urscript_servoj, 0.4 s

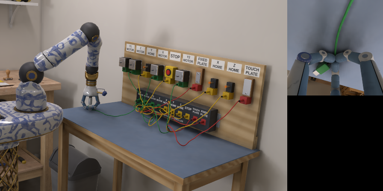R joints 24 49 50 113 -54 45 -117, 471 112 -2, 0 1 -100, -100 8 0, 2, tips 0 -8 132, 8 4 132, -8 5 132. Torso joints 578. Base. Camera -693 -1588 582, 66 71 -23, 74 -67 7
servoj([0.4168, 0.8557, 0.8719, 1.9687, -0.9391, 0.7874, -2.0438])
rq_move(251)
set_thumb([0.000, -0.008, 0.132])
set_index([0.008, 0.004, 0.132])
set_middle([-0.008, 0.005, 0.132])
set_torso([0.578])
set_base([0.000, 0.000, 0.0000])

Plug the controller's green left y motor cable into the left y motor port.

servoj([0.4288, 0.8413, 0.8873, 1.9689, -0.9204, 0.8035, -2.0602])
rq_move(255)
set_thumb([0.000, -0.001, 0.128])
set_index([-0.001, -0.001, 0.125])
set_middle([0.002, -0.001, 0.125])
set_base([0.000, 0.000, -0.0001])
